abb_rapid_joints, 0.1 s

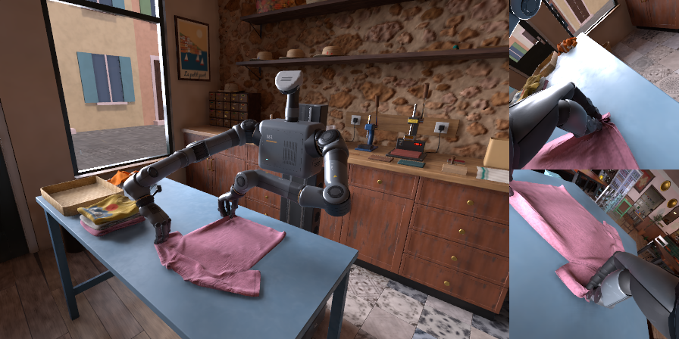R joints 62 39 -52 55 106 -76 -76, 664 -169 18, 1 2 -100, -5 100 2, 0, tips 16 38 124, 24 52 125, 6 52 125, -13 48 121. L joints 50 37 -73 125 54 -57 6, 363 -108 18, 0 0 -100, -4 100 0, 0, tips 16 -37 125, 24 -52 125, 6 -51 126, -13 -48 121. Torso joints 596. Base. Camera 1138 623 562, -76 -58 -30, -61 79 2
T_ROB_R: MoveAbsJ [62.2,39.2,-51.7,54.9,105.9,-76.1,-75.6], vmax, fine, tool0;
T_ROB_R: g_MoveTo 0.0;
T_ROB_R: Set_thumb [15.9,37.6,123.9];
T_ROB_R: Set_index [23.9,52.1,125.2];
T_ROB_R: Set_middle [5.6,52.2,125.3];
T_ROB_R: Set_ring [-12.6,47.6,121.3];
T_ROB_L: MoveAbsJ [49.8,37.4,-72.7,125.1,53.8,-56.8,5.9], vmax, fine, tool0;
T_ROB_L: g_MoveTo 0.0;
T_ROB_L: Set_thumb [15.9,-37.3,124.6];
T_ROB_L: Set_index [23.9,-52.3,125.5];
T_ROB_L: Set_middle [5.6,-51.2,125.7];
T_ROB_L: Set_ring [-12.6,-47.7,121.2];
Set_torso [595.6];
Set_base [0.0,0.0,0.0];

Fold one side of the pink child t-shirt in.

T_ROB_R: MoveAbsJ [62.2,38.8,-51.6,54.1,106.0,-76.2,-76.0], vmax, fine, tool0;
T_ROB_R: Set_thumb [22.1,73.8,105.4];
T_ROB_R: Set_index [21.8,30.3,114.2];
T_ROB_R: Set_middle [5.6,40.0,118.8];
T_ROB_R: Set_ring [-12.1,47.6,121.3];
T_ROB_L: MoveAbsJ [49.8,37.4,-72.9,124.7,54.0,-56.7,5.7], vmax, fine, tool0;
T_ROB_L: Set_thumb [22.0,-77.4,104.9];
T_ROB_L: Set_index [21.9,-30.8,114.3];
T_ROB_L: Set_middle [5.6,-37.1,118.6];
T_ROB_L: Set_ring [-13.1,-48.1,121.1];
Set_base [-0.1,0.0,0.0];
